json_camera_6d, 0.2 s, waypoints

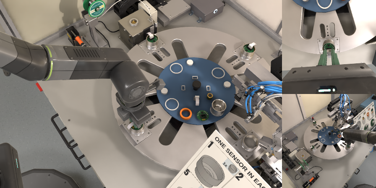R -19 85 896, 3 51 86, 58 69 -43, 13. Base. Camera 877, -3 -51 -86
{"arm": {"position": [-0.019, 0.085, 0.896], "rotation": [0.811, -0.517, 0.275, 0.584, 0.688, -0.430], "gripper": 0.013}, "base": [0.000, 0.000, 0.000]}

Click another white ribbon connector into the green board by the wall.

{"arm": {"position": [-0.019, 0.087, 0.900], "rotation": [0.811, -0.516, 0.275, 0.584, 0.688, -0.430], "gripper": 0.000}, "base": [0.000, 0.000, 0.000]}
